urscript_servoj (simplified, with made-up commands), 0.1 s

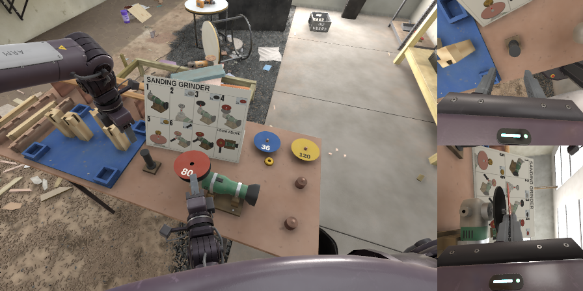R joints -16 8 -63 106 60 2 -97, 413 18 183, 99 4 -12, 12 1 99, 1. L joints 110 25 -129 73 -65 25 86, 591 218 228, 0 0 -100, -78 -62 0, 52. Torso joints 820. Base. Camera 128 -11 723, 59 -10 -80, -16 -99 0
right: servoj([-0.2706, 0.1353, -1.0954, 1.8487, 1.0535, 0.0267, -1.6899])
right: rq_move(252)
left: servoj([1.9186, 0.4419, -2.2545, 1.2799, -1.1409, 0.4435, 1.4976])
left: rq_move(134)
set_torso([0.820])
set_base([0.000, 0.000, 0.0000])

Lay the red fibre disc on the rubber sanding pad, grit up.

right: servoj([-0.2704, 0.1362, -1.0953, 1.8506, 1.0528, 0.0249, -1.6912])
right: rq_move(255)
left: servoj([1.9182, 0.4422, -2.2549, 1.2790, -1.1407, 0.4440, 1.4969])
set_base([0.000, 0.000, -0.0002])
